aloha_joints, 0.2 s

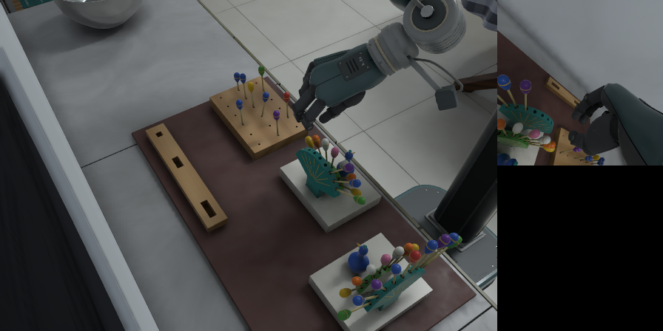R joints 113 29 -111 115 58 -92 92, 543 -77 1053, 11 -31 -94, 97 -16 17, 16, tips 15 31 125, 24 62 125, 6 63 126, -10 40 65, -22 39 59. Torso joints 701. Base. Camera 905 301 1585, -32 -53 -79, -85 53 0
[1.972, 0.500, -1.945, 2.016, 1.016, -1.602, 1.608, 0.17, 0.015, 0.031, 0.125, 0.024, 0.062, 0.125, 0.006, 0.063, 0.126, -0.010, 0.040, 0.065, -0.022, 0.039, 0.059, 0.701, 0.000, 0.000, 0.000]

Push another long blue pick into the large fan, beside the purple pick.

[1.969, 0.715, -1.986, 2.128, 0.920, -1.470, 1.536, 0.17, 0.015, 0.031, 0.125, 0.024, 0.062, 0.125, 0.006, 0.063, 0.126, -0.010, 0.040, 0.066, -0.021, 0.039, 0.060, 0.701, 0.000, 0.000, 0.000]
